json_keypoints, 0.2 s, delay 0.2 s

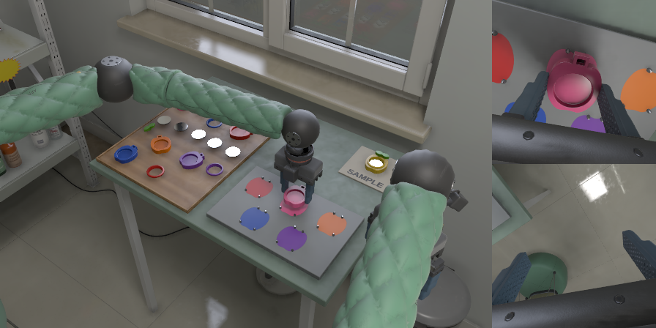R 774 -525 269, 0 0 -100, 0 -100 0, 110. L 886 -131 61, 0 0 -100, 32 -95 0, 59. Camera 274 -821 995, 41 62 -67, 82 -57 -2
{"right": {"points": [774.6, -524.8, 388.8, 774.4, -459.7, 268.8, 774.3, -589.7, 268.7]}, "left": {"points": [885.5, -131.1, 180.6, 898.4, -168.1, 60.5, 873.1, -93.6, 60.6]}}

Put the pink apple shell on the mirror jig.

{"right": {"points": [774.1, -525.3, 388.9, 773.9, -460.3, 268.9, 773.7, -590.3, 268.9]}, "left": {"points": [883.8, -130.8, 178.3, 895.9, -166.2, 58.3, 872.4, -95.0, 58.4]}}
